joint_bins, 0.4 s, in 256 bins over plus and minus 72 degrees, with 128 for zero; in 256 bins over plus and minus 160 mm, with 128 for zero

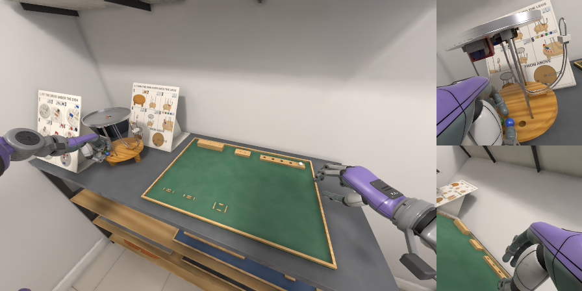R joints 88 67 -72 121 37 -14 38, 535 -108 113, 44 43 -79, 57 55 62, 26, tips 15 26 124, 24 67 125, 6 68 125, -10 40 66. L joints 123 110 -107 85 122 -27 -18, 398 633 64, 34 -18 -92, -88 -41 -24, 12, tips 18 -28 106, 17 -66 108, 6 -43 73, -10 -41 66. Torso joints 387. Base. Head 26 36. Camera 179 38 432, 73 35 -58, 43 -90 0

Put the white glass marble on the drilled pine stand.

128 128 128 128 128 128 128 68 128 128 128 128 128 128 128 128 128 128 128 128 127 129 132 129 126 125 130 30 128 128 128 128 128 128 128 128 128 128 128 128 128 128 128 128 128 128
